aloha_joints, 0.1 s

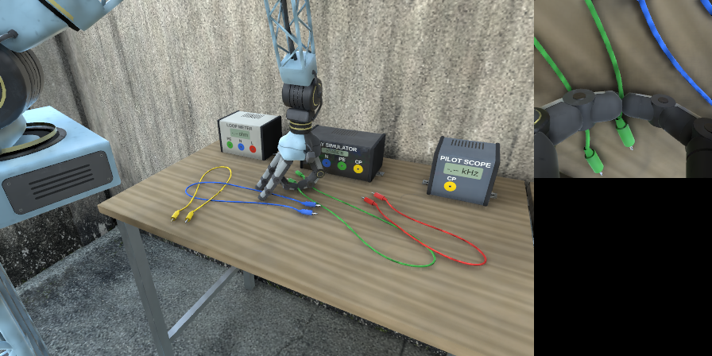R joints 24 52 19 109 -31 26 -130, 653 -87 6, -5 4 -100, -83 56 6, 0, tips 0 -13 158, 30 108 170, 0 8 161, -30 108 171. Torso joints 634. Camera 14 -661 489, 60 66 -46, 72 -69 -5
[0.418, 0.912, 0.325, 1.907, -0.537, 0.461, -2.262, 0.00, 0.000, -0.013, 0.158, 0.030, 0.108, 0.170, 0.000, 0.008, 0.161, -0.030, 0.108, 0.171, 0.634]

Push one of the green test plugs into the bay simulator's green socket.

[0.406, 0.910, 0.309, 1.916, -0.551, 0.437, -2.253, 0.09, 0.000, -0.021, 0.158, 0.030, 0.122, 0.160, 0.000, 0.018, 0.160, -0.030, 0.121, 0.161, 0.634]
